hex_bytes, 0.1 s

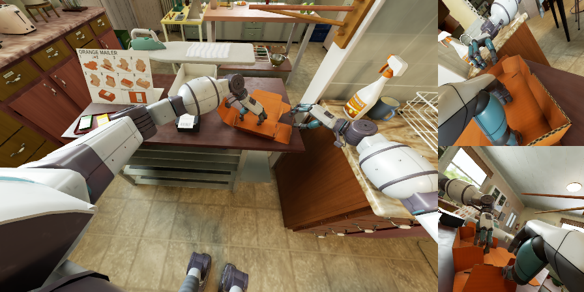R 388 530 540, -50 74 46, -41 -67 62, 37, tips 23 30 154, 30 86 155, 6 87 154. L 185 602 604, 7 98 16, -96 2 29, 75, tips 20 -8 153, 29 -102 154, 6 -105 154. Base. Head 18 55. Camera 625, 0 82 58, 100 0 0

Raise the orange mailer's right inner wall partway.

82A7B78298748017AEABB7EE7FE7FF800800800800800800800800800800800800638800800800800800800800800800800800800800800
